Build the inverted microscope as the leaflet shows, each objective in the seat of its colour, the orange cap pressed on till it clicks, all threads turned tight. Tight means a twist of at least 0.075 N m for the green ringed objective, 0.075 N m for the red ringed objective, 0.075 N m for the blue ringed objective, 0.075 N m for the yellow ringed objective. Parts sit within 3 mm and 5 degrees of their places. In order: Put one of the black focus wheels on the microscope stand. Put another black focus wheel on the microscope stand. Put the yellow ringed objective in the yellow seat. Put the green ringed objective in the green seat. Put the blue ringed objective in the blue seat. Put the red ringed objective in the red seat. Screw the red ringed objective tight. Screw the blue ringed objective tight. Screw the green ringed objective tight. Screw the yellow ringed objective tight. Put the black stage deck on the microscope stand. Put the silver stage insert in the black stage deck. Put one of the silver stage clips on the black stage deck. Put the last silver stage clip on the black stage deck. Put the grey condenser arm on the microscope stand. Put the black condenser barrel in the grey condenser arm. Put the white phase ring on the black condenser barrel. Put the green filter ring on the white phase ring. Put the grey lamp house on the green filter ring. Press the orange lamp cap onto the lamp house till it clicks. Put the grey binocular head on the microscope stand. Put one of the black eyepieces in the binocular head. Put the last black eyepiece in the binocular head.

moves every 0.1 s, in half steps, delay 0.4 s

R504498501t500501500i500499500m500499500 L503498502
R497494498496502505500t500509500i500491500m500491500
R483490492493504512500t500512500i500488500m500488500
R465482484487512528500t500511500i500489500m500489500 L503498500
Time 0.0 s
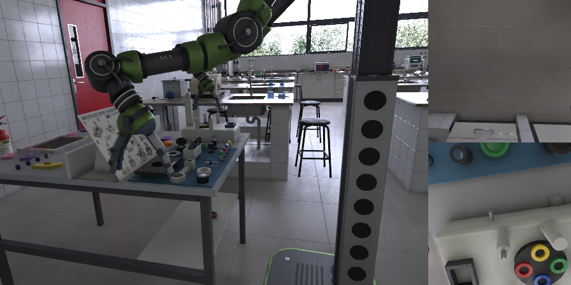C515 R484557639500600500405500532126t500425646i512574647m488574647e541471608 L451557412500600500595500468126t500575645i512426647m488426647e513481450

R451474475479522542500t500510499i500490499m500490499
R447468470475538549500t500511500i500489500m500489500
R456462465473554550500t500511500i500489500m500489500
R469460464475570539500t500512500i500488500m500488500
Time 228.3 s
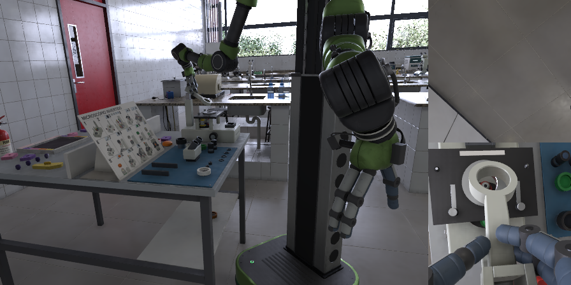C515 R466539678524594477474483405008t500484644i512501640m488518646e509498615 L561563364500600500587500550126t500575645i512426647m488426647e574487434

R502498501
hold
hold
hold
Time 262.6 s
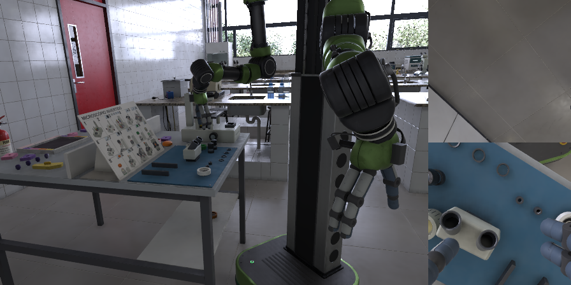C515 R482566554505600505538503407074t500454646i512545647m488545646e548507595 L561563364500600500587500550126t500575645i512426647m488426647e574487434

R502584414494478505500
R502562444495484504500
R501538468496490502500
hold
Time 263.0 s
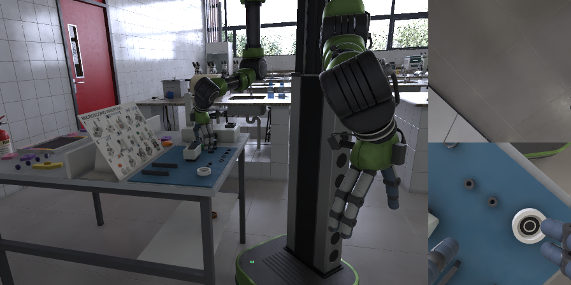C515 R482582533501600502551501414074t500454646i512545647m488545646e539508586 L561564363500600500587500550126t500575645i512426647m488426647e574487434

R501506496
hold
hold
hold
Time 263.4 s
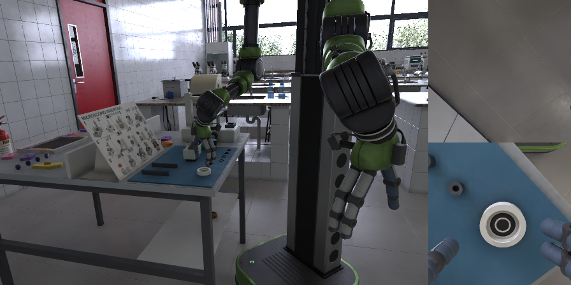C515 R482590525500600500557500418074t500454646i512545647m488545646e535508580 L561564363500600500587500550126t500575645i512426647m488426647e574487434

R500518503499500502500t500505500i500495500m500495500
R500536503
R500550503m500495500
R500550503t500505500i500495500m500495500
R500542503t500505500i500495500m500495500
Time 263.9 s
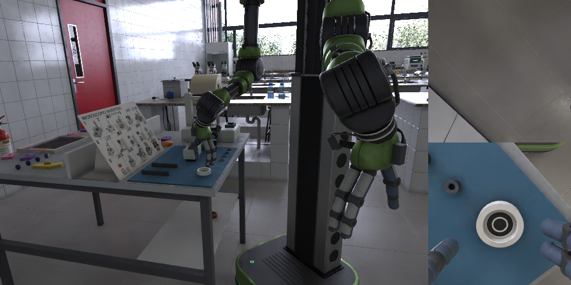C515 R482591525500600500557500418073t500455646i512544647m488545646e535508580 L561564364500600500587500550126t500575645i512426647m488426647e574487434

R500532503t500505500i500495500m500495500
R500520503t500505500i500495500m500495500
R500510503t500505500i500495500m500495500
Rt500505500i500495500m500495500
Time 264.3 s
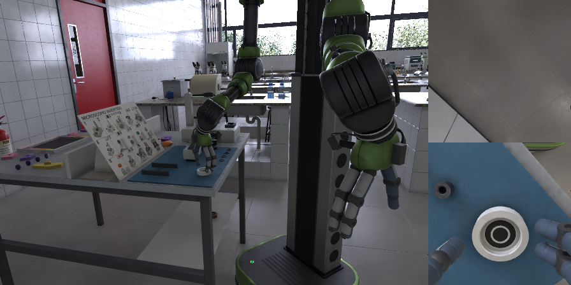C515 R482599525499600500557500418060t500461646i512538647m488538646e534507578 L561564364500600500587500550126t500575645i512426647m488426647e574487434

Rt500502500i500495500m500499500
Rt500504499i500497499m500497500
Rt500513497i500491498m500491498
Rt500521494i500485497m500484497
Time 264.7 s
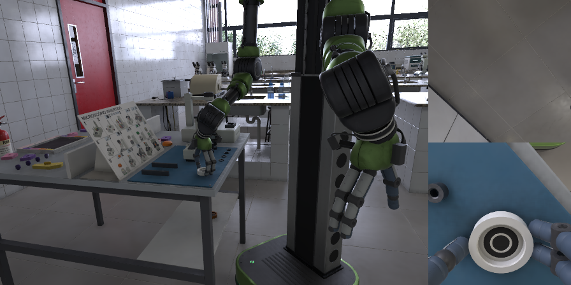C515 R482602525499600500557500418051t500466646i512533647m488534647e533507577 L561564364500600500587500550126t500575645i512426647m488426647e574487434

Rt500523493i500483496m500483496
R502494504i500481496m500482496
R501486508498502499500
R501464526500504497500
R498436549500510497500
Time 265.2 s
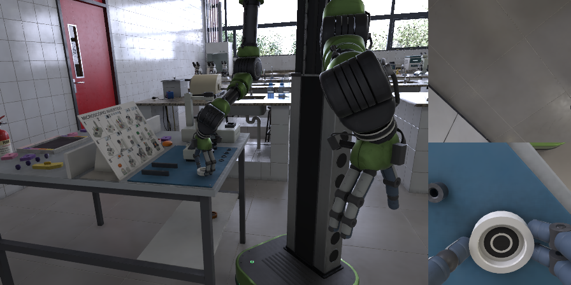C515 R482602525499600500557500418047t500468645i512533647m488533646e533507577 L561564364500600500587500550126t500575645i512426647m488426647e574487434

R497410580502514497500
R495394606502518497500
R495390629504520495500
R494390641502522494500
